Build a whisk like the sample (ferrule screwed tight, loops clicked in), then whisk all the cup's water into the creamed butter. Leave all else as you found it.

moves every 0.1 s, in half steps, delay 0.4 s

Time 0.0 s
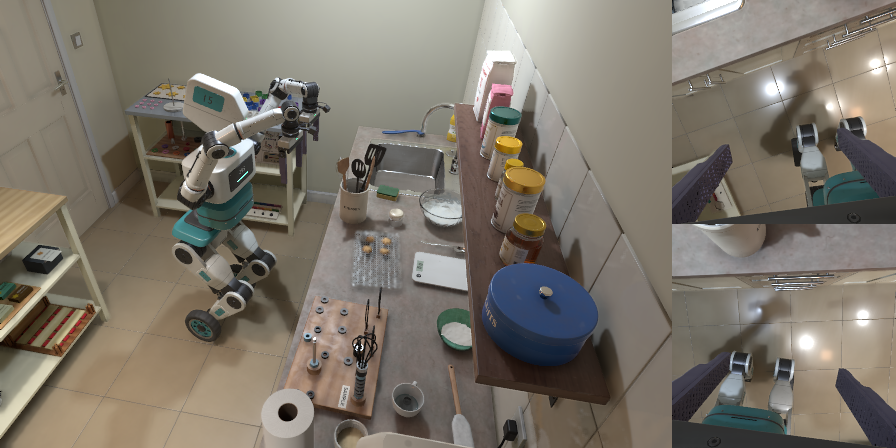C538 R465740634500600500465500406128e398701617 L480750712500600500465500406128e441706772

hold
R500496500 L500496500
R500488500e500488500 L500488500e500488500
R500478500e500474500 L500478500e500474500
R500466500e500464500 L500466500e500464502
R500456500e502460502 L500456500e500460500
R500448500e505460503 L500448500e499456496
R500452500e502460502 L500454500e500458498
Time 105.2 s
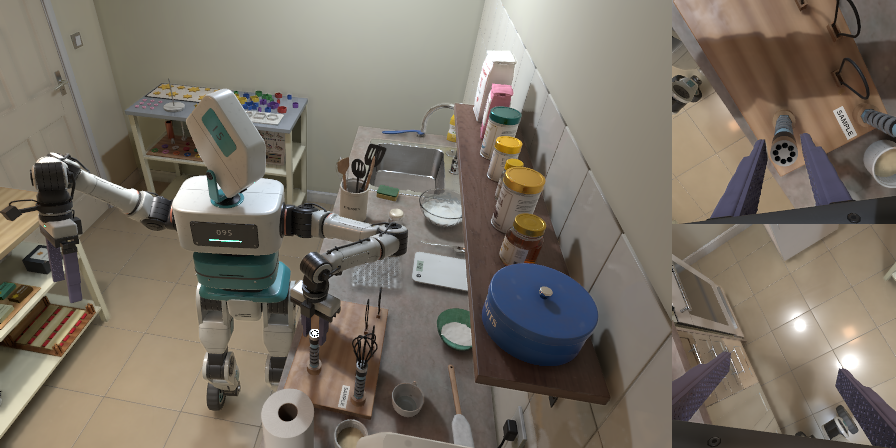C538 R351699430499594466432525569128e318669512 L496758447500600500587500450041e549708497

L500500500500390500500
L500500500500392500500e498486504
L500500500500392500500
L500500500500390500500
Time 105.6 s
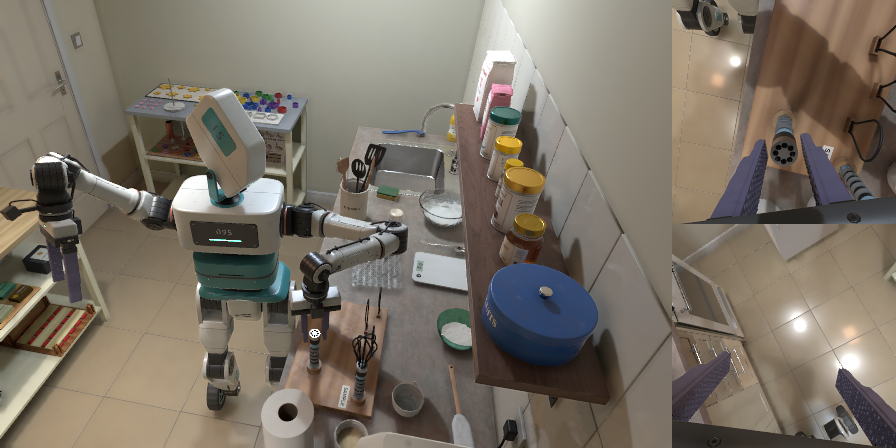C538 R351699430499594466432525569128e317669512 L496758447500600500596500529041e549706497

L500500500500390500500
L500500500500392500500e497488502
L500500500500392500500
L500500500500390500500
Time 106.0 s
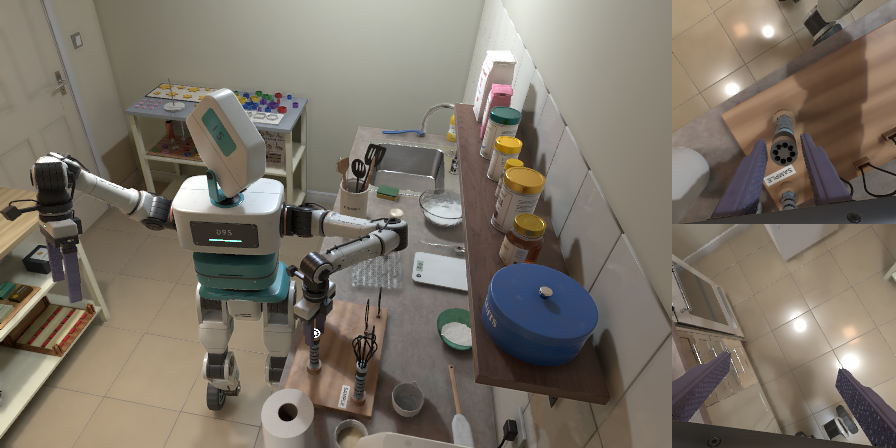C538 R351699431499594466432525569128e318669512 L496758447500600500544500590041e549704498

L500500500500390500500
L500500500500392500500e498492501
L500500500500392500500
L500500500500390500500e497488502
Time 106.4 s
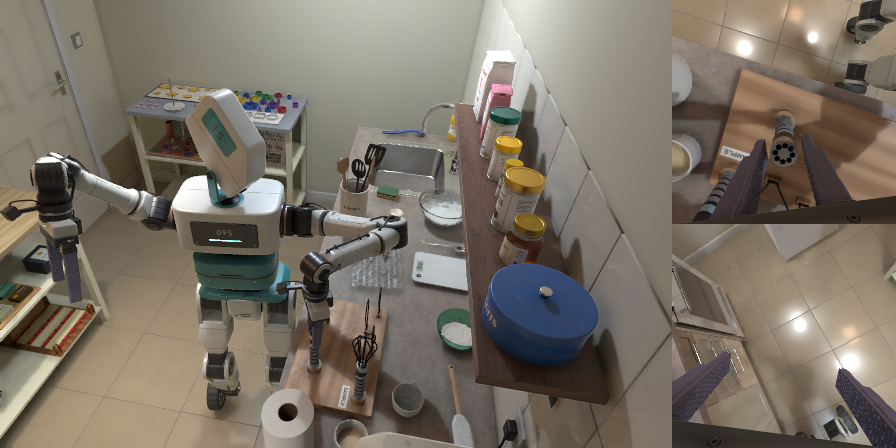C538 R351699431499594466432525569128e318669512 L496758447500600500463500593041e549702498

L500500500500390500500
L500498500500392500500
L500500500500392500500e498490504
L500500500500390500500
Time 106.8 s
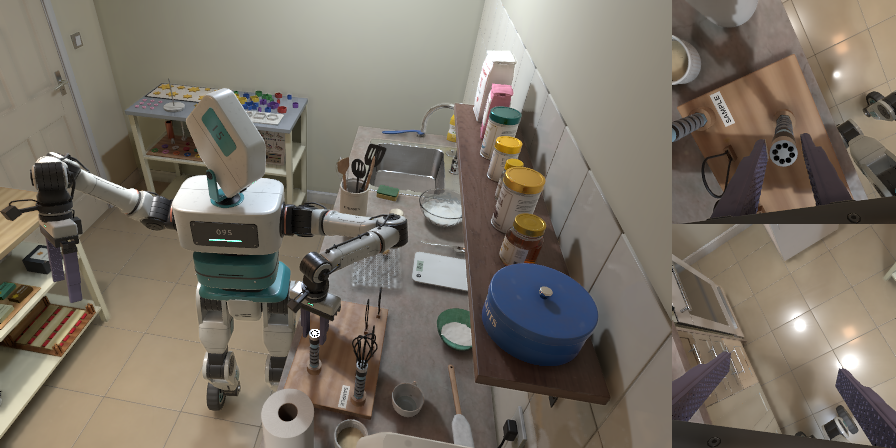C538 R351699431499594466432525569128e317669512 L496758447500600500407500536041e549701499

L500500500500390500500
L500500500500392500500e498488504
L500500500500392500500
L500500500498390501500
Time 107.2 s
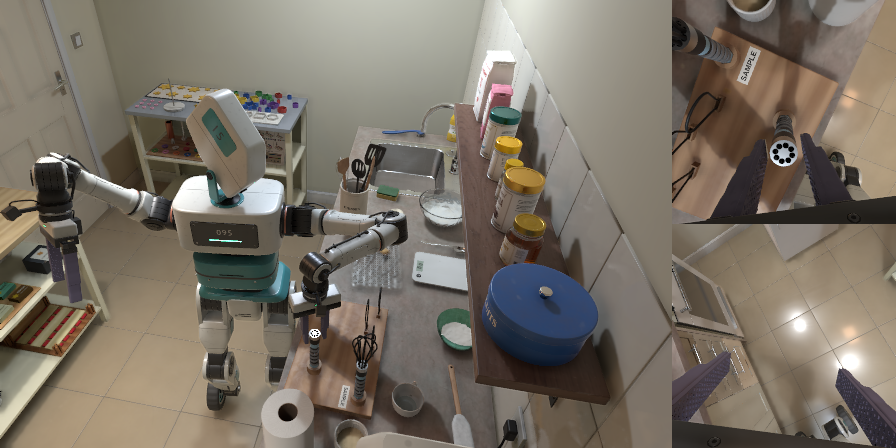C538 R351699430499594466432525569128e318669512 L496758447501600500410501455041e548699499

L500500500498390501500e499490506
L500500500500392500500
L500500500500400500500
L500500500500436500500
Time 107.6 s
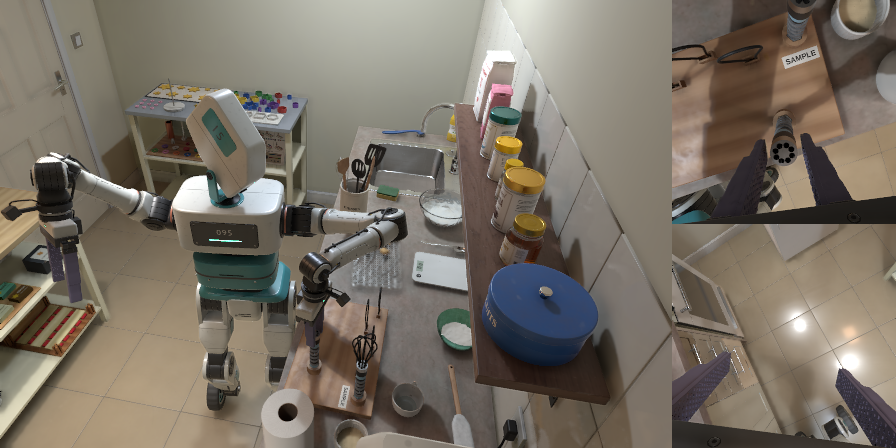C538 R351699431499594466432525569128e318669512 L496758447501600500472500404041e548697500

hold
hold
L500500500500500500500
hold
